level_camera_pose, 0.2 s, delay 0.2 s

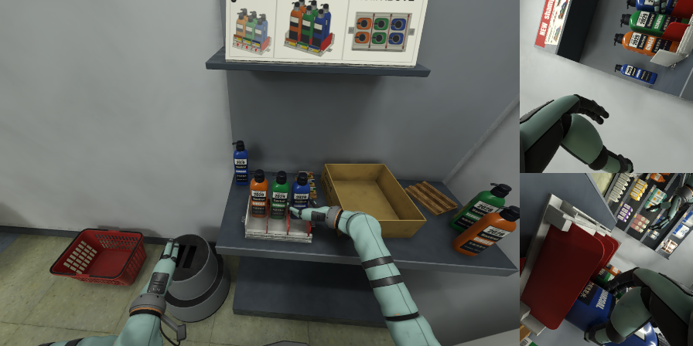R 143 520 438, -21 29 93, -97 1 -23, 54, tips 10 7 105, 19 72 106, 4 74 105. L -228 520 240, -29 66 69, -22 66 -72, 65, tips 12 0 104, 18 -78 105, 3 -78 105. Base. Head -11 38. Camera 1437, 1 67 75, 100 -1 0
R536630360479529593403501477054t500500500i500500500m500500500 L443630310471566569478566428065t500500500i500500500m500500500 B500500500 E500500

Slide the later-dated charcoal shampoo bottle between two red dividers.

R536630360479529593403502477038t504533493i498481498m499490499
